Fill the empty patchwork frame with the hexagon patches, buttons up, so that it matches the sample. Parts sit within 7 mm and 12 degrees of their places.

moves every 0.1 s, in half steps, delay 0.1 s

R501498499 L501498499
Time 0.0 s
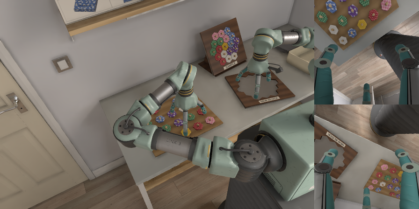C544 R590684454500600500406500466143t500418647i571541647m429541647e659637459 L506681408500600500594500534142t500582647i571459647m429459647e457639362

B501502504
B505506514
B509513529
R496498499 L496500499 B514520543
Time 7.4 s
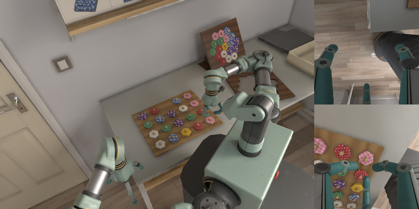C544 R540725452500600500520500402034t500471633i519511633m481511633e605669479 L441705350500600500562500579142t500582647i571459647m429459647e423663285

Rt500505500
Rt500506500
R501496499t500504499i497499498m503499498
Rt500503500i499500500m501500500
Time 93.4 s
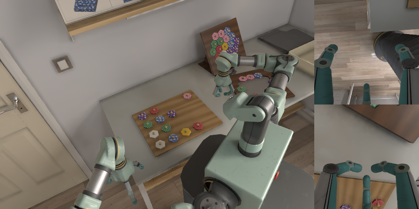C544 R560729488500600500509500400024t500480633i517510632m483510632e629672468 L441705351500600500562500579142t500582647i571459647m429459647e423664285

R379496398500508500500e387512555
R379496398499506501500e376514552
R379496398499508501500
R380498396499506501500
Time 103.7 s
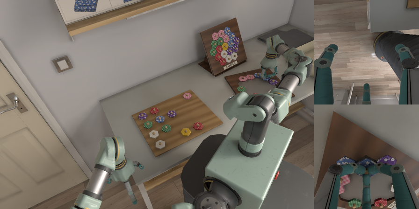C544 R639737529500600500515500401008t500488632i510506632m489506632e641669459 L441705351500600500562500579142t500582647i571459647m429459647e423664285

R501512499
R503508500
R503504500
hold
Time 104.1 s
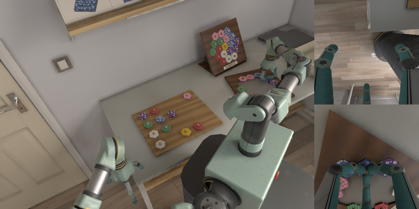C544 R639740529500600500515500401008t500488632i510506632m489506632e640670459 L441705351500600500562500579142t500582647i571459647m429459647e423664285

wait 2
R501498499t500503498i495497497m505497496
Rt500500501i499500500m501500500
Rt500498500i501501500m499501500
Rt500497500i503501500m498501500
Rt500496500i504502500m497502500
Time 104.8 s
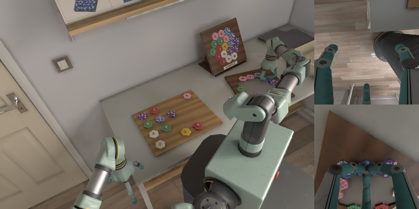C544 R640740529500600500515500401010t500487632i510506632m488507632e640670460 L441705351500600500562500579142t500582647i571459647m429459647e423664285

Rt500494500i506503500m495503500
hold
R500494497
hold
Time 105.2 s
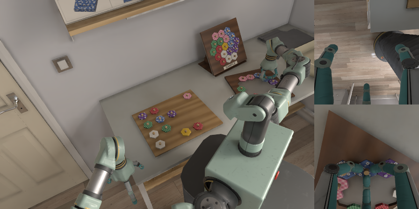C544 R640741529500600500515500401021t500481632i516509632m484509632e640670460 L441705351500600500562500579142t500582647i571459647m429459647e423664285

Ri501500501
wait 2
R500494497
R500492497
R500484497
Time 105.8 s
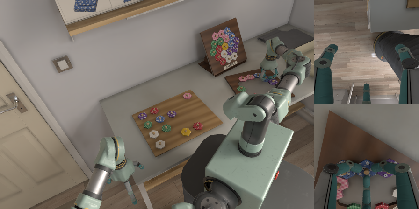C544 R640740529500600500515500401024t500480632i518510633m483510632e640670460 L441705351500600500562500579142t500582647i571459647m429459647e423664285

R500474497
R490462493
R472450486501498501500
R439448474
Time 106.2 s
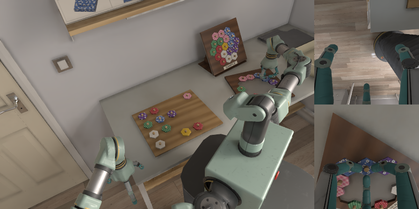C544 R640737529500600500515500401024t500480632i518510633m483510632e640669459 L441705351500600500562500579142t500582647i571459647m429459647e423664285

R408454463500496500500e520494480
R379468451500494500500
R361480447500494500500
R351490443499494501500
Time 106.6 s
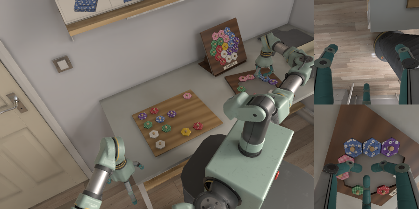C544 R626730524500600500517500402024t500480632i518510633m483510632e644668456 L441705350500600500562500579142t500582647i571459647m429459647e423664285

R347496442499494501500
R347498439499492501500
R347498439500492500500
R347496439500492500500
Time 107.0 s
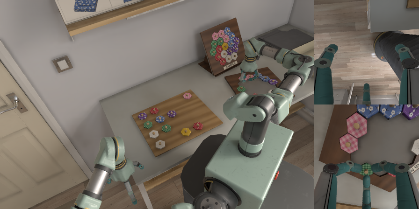C544 R601729515500600500521500402024t500480632i518510633m483510632e642668457 L441705351500600500562500579142t500582647i571459647m429459647e423664285

R347496439499494501500
R348496440499494501500
R348498440499494501500
R348498440500494500500
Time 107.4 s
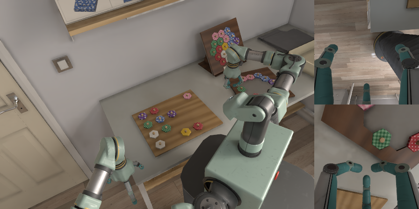C544 R575729505500600500525500403024t500480632i518510633m483510632e633671465 L441705351500600500562500579142t500582647i571459647m429459647e423664285

R348498440500494500500e394522562
R347496439501492501500e382516557
R347494442500492503500
R347496439500492503500
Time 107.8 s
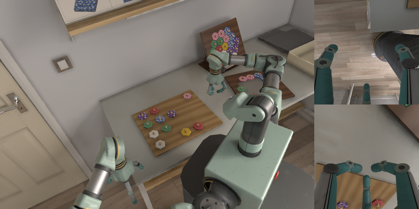C544 R550729495501600500529500404024t500480632i518510633m483510632e617675475 L441705351500600500562500579142t500582647i571459647m429459647e423664285

R348496440499494501500
R348498440500494500500
R348496440500494500500
R351498440500494500500
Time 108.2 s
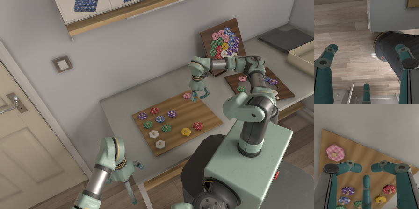C544 R524729485500600500533500405024t500480632i518510633m483510632e594677482 L441705350500600500562500579142t500582647i571459647m429459647e423664285

R354496443501494501500
R369498447501494501500
R389500456501494501500
R418500467
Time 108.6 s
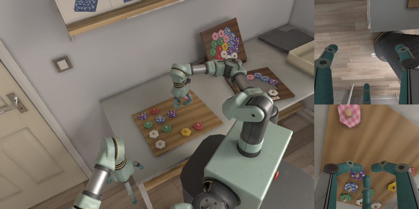C544 R499729476500600500536500407024t500480632i518510633m483510632e568678482 L441705350500600500562500579142t500582647i571459647m429459647e423664285

R446500478
R470498488
hold
hold
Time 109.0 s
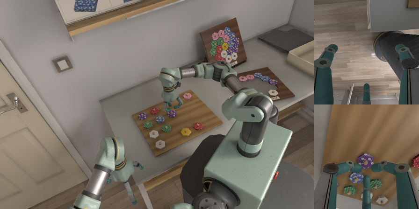C544 R487729471500600500538500407024t500480632i518510633m483510632e557678480 L440705350500600500562500579142t500582647i571459647m429459647e423664285

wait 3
R503498500
R504498501
hold
hold
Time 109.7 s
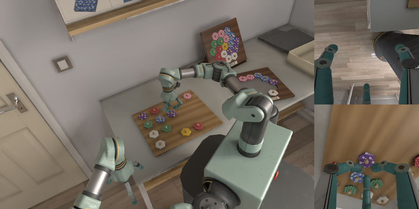C544 R487729471500600500538500407024t500480632i518510633m483510632e556678480 L440705350500600500562500579142t500582647i571459647m429459647e423664285

hold
hold
R503510500500498500500
R503522500
R503536500
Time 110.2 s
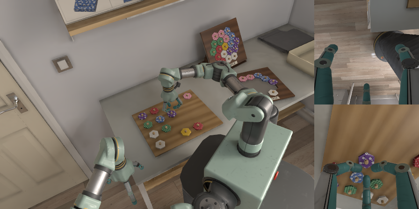C544 R487730472500600500538500407024t500480632i518510633m483510632e557679480 L441705350500600500562500579142t500582647i571459647m429459647e423664285

R503540500
R501538499
R501532499
R501524499
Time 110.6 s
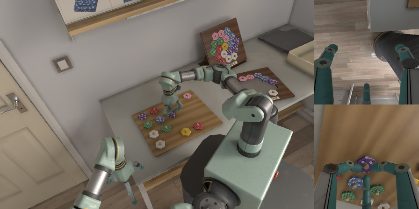C544 R487736472500600500538500408024t500480632i518510633m483510632e557682480 L441705350500600500562500579142t500582647i571459647m429459647e423664285

R501514499
hold
R501502499
hold
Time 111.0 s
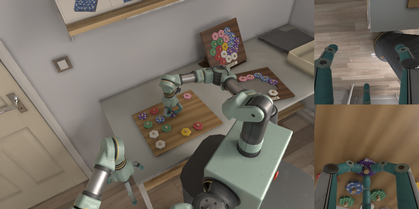C544 R487740472500600500538500408024t500480632i518510633m483510632e557685479 L441705350500600500562500579142t500582647i571459647m429459647e423664285

hold
hold
Rt500504500i496498500m503498500
Rt500505500i495498500m504498500
Ri495498500
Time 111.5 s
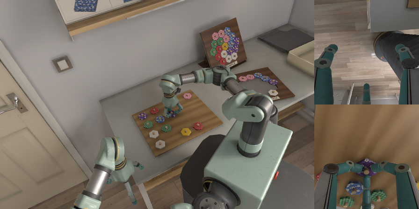C544 R487740472500600500538500408023t500481632i517509633m483509632e557685479 L441705350500600500562500579142t500582647i571459647m429459647e423664285

Rt500504500i495498499m504498500
Rt500503501i495497500m504498501
Rt500504500i496497500m504498500
Rt500499500i500499500m501500500
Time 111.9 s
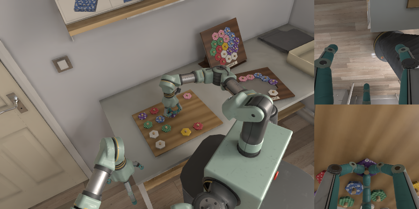C544 R487740472500600500538500408011t500487632i511507633m488507633e557685479 L441705350500600500562500579142t500582647i571459647m429459647e423664285

Rt500502497i496498496m504498496
Rt500505495i492496493m508495493
Rt500508495i490494492m510494492
R501494499
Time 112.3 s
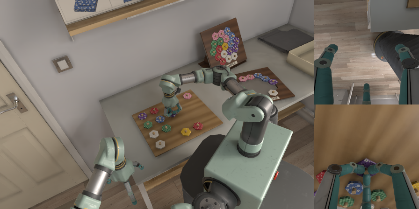C544 R487740472500600500538500408009t500487631i510506632m489506632e557685479 L441705350500600500562500579142t500582647i571459647m429459647e423664285

R503482497t500506497i491495494m509495494
R506466500
R523452503
R547444510
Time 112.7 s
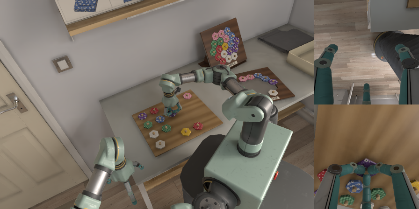C544 R487738472500600500538500408008t500488631i510505632m489506632e557684479 L441705350500600500562500579142t500582647i571459647m429459647e423664285

R581450518500502500500
R611460525500504500500
R636476530500506500500
R650488533499506499500
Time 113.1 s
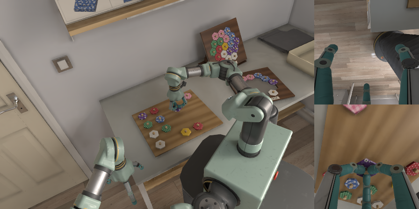C544 R498730474500600500538500407008t500488631i510505632m489506632e568679482 L440705350500600500562500579142t500582647i571459647m429459647e423664285

R656496533499506499500
R659498533499506499500
R656498533500506500500
R659498533500506500500
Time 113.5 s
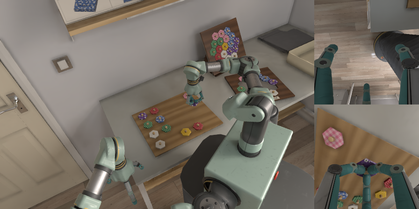C544 R523729480500600500534500406008t500488631i510505632m489506632e593677482 L441705350500600500562500579142t500582647i571459647m429459647e423664285

R657498531500506500500
R659498533500506500500
R657496534500506500500
R656496533499506499500
